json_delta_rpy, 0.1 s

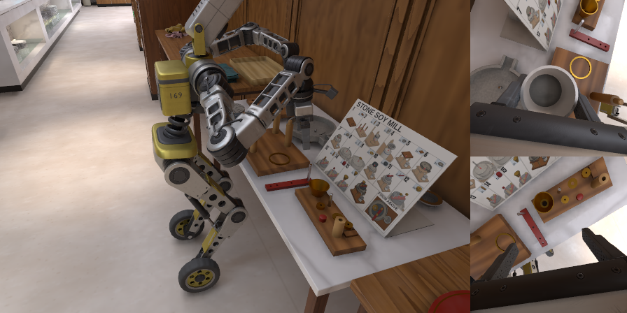R 263 -441 251, 16 -6 -98, -34 -94 0, 110. L 412 -129 215, 5 -49 -87, -100 -10 0, 71. Base. Camera -180 -1158 697, 25 80 -54, 95 -30 1

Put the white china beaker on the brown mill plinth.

{"left": {"position": {"x": -19.1, "y": -19.7, "z": -0.8}, "rotation": {"roll": -0.1, "pitch": 0.1, "yaw": -4.7}, "grip": 0.56}}
